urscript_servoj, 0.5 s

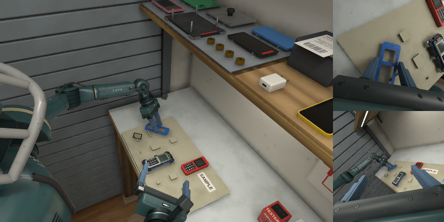R joints 21 18 -21 136 -125 65 16, 401 2 278, 46 87 -19, 78 -49 -39, 110. L joints 49 59 -50 65 -83 73 -44, 532 422 37, 22 -41 -88, -64 -74 19, 47. Torso joints 440. Base. Camera 252 -339 832, 30 70 -65, 93 -37 2
servoj([0.3665, 0.3080, -0.3665, 2.3823, -2.1890, 1.1401, 0.2739]) # right
rq_move(0) # right
servoj([0.8622, 1.0340, -0.8727, 1.1356, -1.4557, 1.2756, -0.7625]) # left
rq_move(145) # left
set_torso([0.440])
set_base([0.000, 0.000, 0.0000])

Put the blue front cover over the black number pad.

servoj([0.8736, 1.0477, -0.8701, 1.1707, -1.4570, 1.2887, -0.7314]) # left
rq_move(152) # left
